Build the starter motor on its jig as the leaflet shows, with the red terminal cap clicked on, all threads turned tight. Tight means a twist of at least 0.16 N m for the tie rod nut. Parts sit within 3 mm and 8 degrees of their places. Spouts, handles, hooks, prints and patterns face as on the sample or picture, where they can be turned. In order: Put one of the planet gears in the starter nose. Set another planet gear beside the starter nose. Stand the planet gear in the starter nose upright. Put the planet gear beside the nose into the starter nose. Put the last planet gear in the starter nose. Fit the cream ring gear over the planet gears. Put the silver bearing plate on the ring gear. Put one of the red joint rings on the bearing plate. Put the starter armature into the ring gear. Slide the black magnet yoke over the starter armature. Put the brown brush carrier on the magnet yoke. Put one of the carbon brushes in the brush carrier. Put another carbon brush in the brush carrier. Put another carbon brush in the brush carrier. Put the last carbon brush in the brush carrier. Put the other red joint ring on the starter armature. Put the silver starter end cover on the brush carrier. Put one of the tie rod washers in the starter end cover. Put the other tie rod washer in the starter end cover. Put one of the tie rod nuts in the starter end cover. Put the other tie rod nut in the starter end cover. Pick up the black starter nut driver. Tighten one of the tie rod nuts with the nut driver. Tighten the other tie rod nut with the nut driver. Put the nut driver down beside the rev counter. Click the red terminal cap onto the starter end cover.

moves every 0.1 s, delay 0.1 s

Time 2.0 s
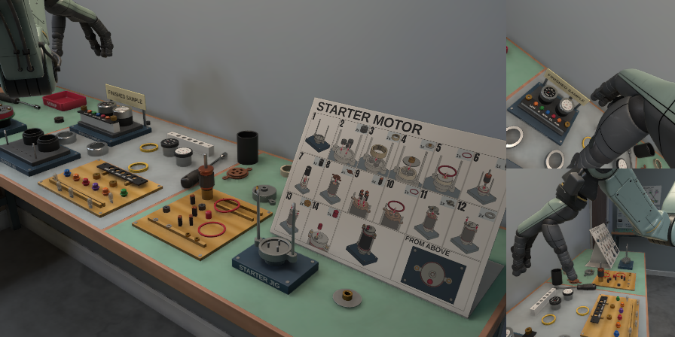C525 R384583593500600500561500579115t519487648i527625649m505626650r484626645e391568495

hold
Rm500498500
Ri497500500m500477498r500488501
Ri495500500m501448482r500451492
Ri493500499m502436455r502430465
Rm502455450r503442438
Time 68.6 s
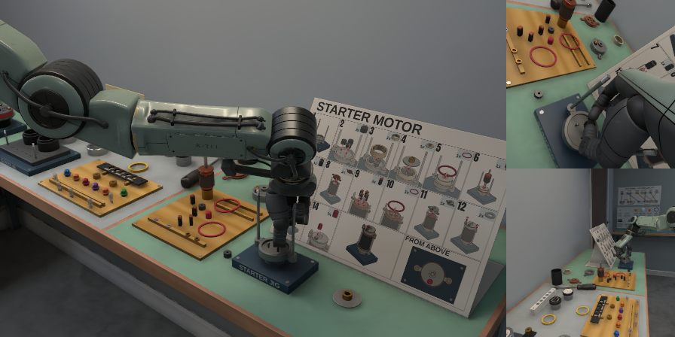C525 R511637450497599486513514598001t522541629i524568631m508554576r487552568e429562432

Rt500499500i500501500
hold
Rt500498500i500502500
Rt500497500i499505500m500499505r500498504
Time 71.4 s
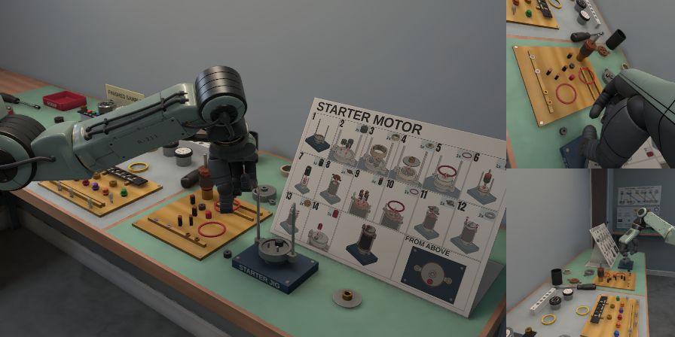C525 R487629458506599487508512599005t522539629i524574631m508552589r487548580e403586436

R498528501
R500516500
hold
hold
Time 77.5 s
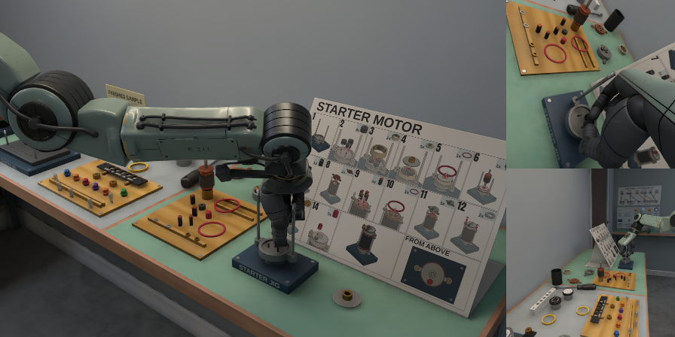C525 R510633445507599488502512599001t522541629i525569631m508554576r487552567e426566430

hold
R499503500
R499505499
R499505499
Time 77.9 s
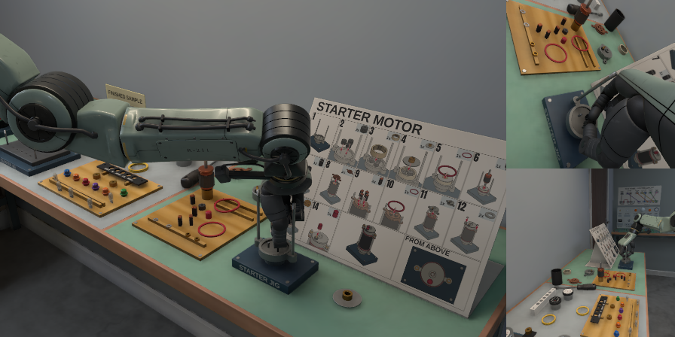C525 R510634445507599488502512599001t522541629i525569631m508554576r487552567e425567430

R500504500
hold
hold
R501501500t501507497i501494498
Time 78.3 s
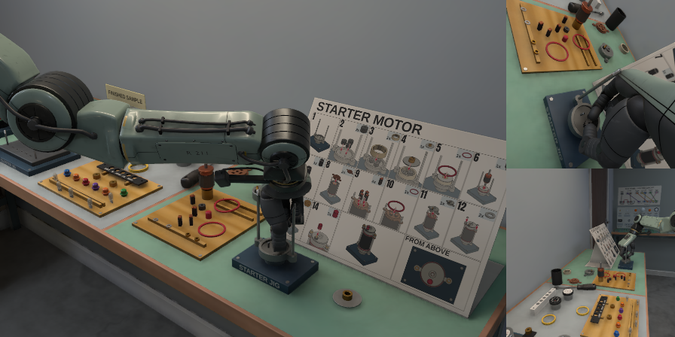C525 R510635445507599488502512599001t522542629i525569631m508554576r487552567e425566430

hold
R501501500
hold
hold
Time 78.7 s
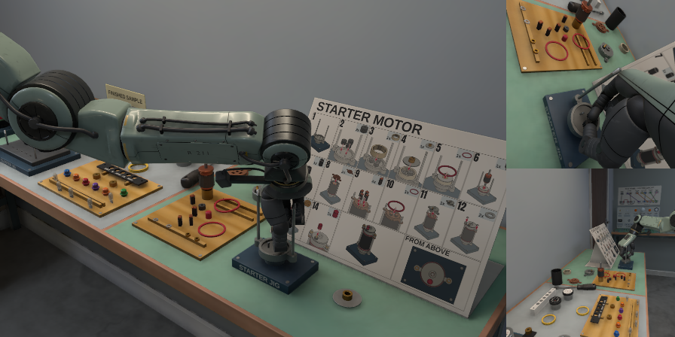C525 R510636445507599488502512599000t522542629i525569631m508554576r487552567e426566430

R500502500
R500504500
hold
hold
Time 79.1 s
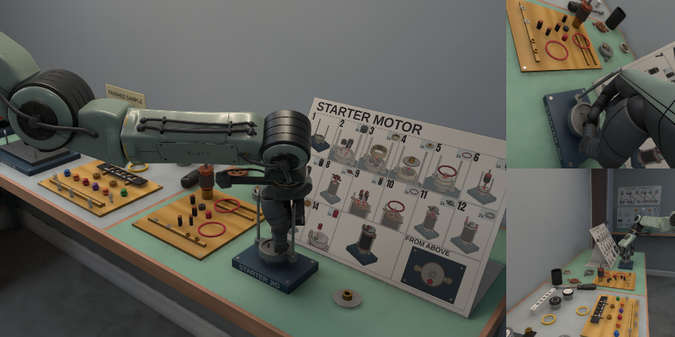C525 R510636445507599488502512599001t522542629i525568631m508554576r487552567e426566430

R500502500t501505498i501496498
R500500500t500502499i500499499
Rt500499500i500501500
hold
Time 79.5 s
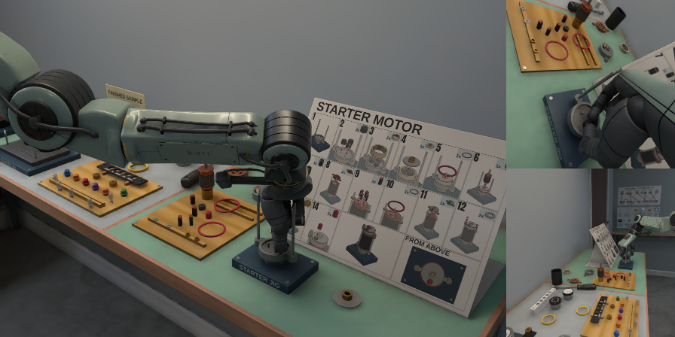C525 R510636445507599488502512599001t522541629i525568631m508554576r487552567e426566430

Rt500498500i500501500
Rt500498500i500502500
Rt500497500i499503500
Rt500499500
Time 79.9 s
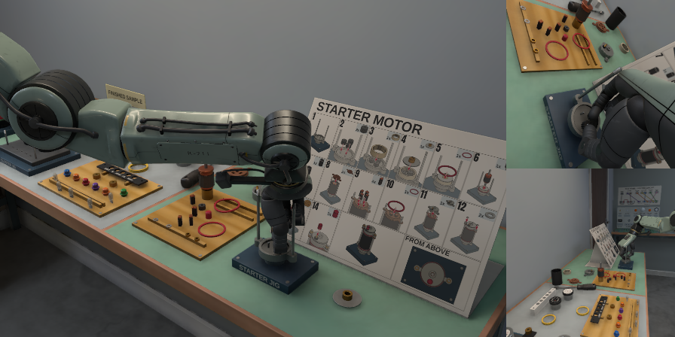C525 R510636445507599488502512599004t522539629i525570630m508554576r487552567e426566430

R500496500
R500489500i500502501
R500478500i500502500m500499505r500498504
R500466500t500501500m500499507r500498506
